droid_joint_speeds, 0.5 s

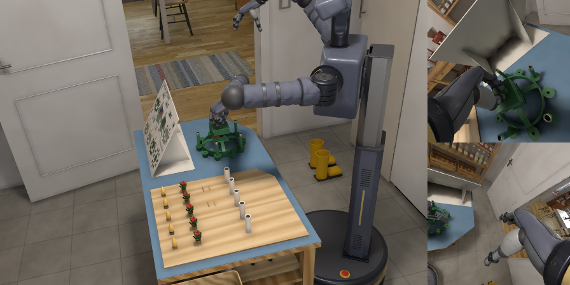R joints 125 45 -81 107 -89 97 -118, 481 -167 481, 0 0 -100, 100 0 0, 96, tips 15 -12 123, 21 106 124, 4 106 125, -13 107 122, -28 104 102. L joints 92 29 -106 109 52 -89 114, 538 116 133, 0 0 -100, -87 -49 0, 6, tips 15 -36 123, 24 -57 125, 6 -57 125, -10 -43 56, -22 -42 51. Torso joints 742. Base. Camera -154 1746 1161, 35 -77 -54, -93 -36 -8

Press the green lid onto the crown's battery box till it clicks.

[0.00, 0.00, 0.00, 0.00, 0.00, 0.00, -0.01, 0.00, 0.000, 0.000, 0.000, 0.000, 0.000, 0.000, 0.000, 0.000, 0.000, 0.000, 0.000, 0.000, 0.000, 0.000, 0.000, -0.01, -0.08, 0.02, -0.18, 0.14, 0.00, -0.16, 1.00, 0.000, 0.000, 0.000, -0.001, 0.002, -0.002, 0.000, 0.000, 0.000, 0.000, 0.000, 0.000, 0.000, 0.000, 0.000, 0.000, 0.000, 0.000, 0.000]
